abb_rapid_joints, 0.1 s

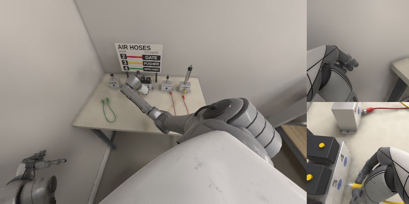R joints 28 8 -4 79 -16 -100 160, 691 -372 837, 68 -11 -73, -63 -59 -50, 1, tips 18 38 122, 20 62 124, 7 49 67, -11 47 59. L joints -7 17 -12 135 -1 -78 71, 505 273 910, 37 -44 -82, -77 -64 0, 104, tips 9 10 133, 25 -112 135, 6 -113 135, -11 -113 131. Torso joints 776. Base. Head -38 51. Camera 115 -47 1470, 50 -39 -77, -62 -79 0
T_ROB_R: MoveAbsJ [28.4,8.3,-4.2,79.3,-16.5,-99.6,160.3], vmax, fine, tool0;
T_ROB_R: g_MoveTo 1.1;
T_ROB_R: Set_thumb [17.7,38.4,122.0];
T_ROB_R: Set_index [19.5,62.2,123.8];
T_ROB_R: Set_middle [7.0,49.3,66.9];
T_ROB_R: Set_ring [-10.8,47.3,59.0];
T_ROB_L: MoveAbsJ [-7.3,17.3,-12.2,135.3,-1.3,-77.6,71.1], vmax, fine, tool0;
T_ROB_L: g_MoveTo 103.7;
T_ROB_L: Set_thumb [8.8,9.9,133.1];
T_ROB_L: Set_index [24.9,-112.4,134.9];
T_ROB_L: Set_middle [6.5,-112.6,135.3];
T_ROB_L: Set_ring [-11.3,-113.2,131.3];
Set_torso [776.2];
Set_base [0.0,0.0,0.0];
Set_head [-38.1,50.6];

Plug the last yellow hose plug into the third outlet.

T_ROB_R: g_MoveTo 0.0;
T_ROB_R: Set_thumb [18.8,48.9,118.4];
T_ROB_R: Set_index [21.3,50.8,118.2];
T_ROB_R: Set_middle [7.0,49.3,66.8];
T_ROB_R: Set_ring [-11.8,47.2,59.5];
T_ROB_L: Set_index [24.9,-112.5,134.8];
T_ROB_L: Set_middle [6.5,-112.5,135.3];
